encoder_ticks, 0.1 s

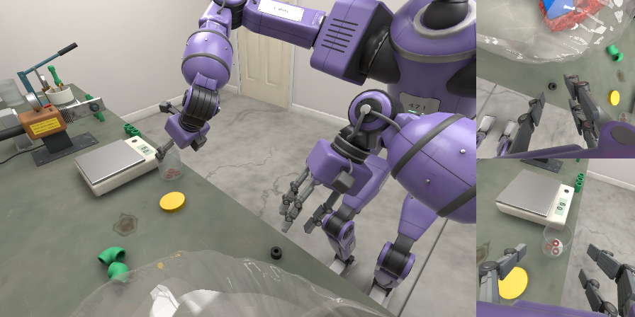R joints -34 126 48 108 -111 84 133, 536 -492 126, 7 -64 -76, -99 -11 0, 110. L joints 94 47 -56 133 51 -96 -43, 506 -52 129, 43 -24 -87, 55 -70 46, 46. Torso joints 304. Camera 818 138 538, -53 -62 -58, -73 68 -7
1661,3478,2590,3280,785,3002,3567,110,3122,2582,1410,3562,2630,956,1562,46,304

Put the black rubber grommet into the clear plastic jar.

1661,3478,2590,3282,784,3002,3566,110,3181,2554,1315,3532,2601,956,1389,46,304
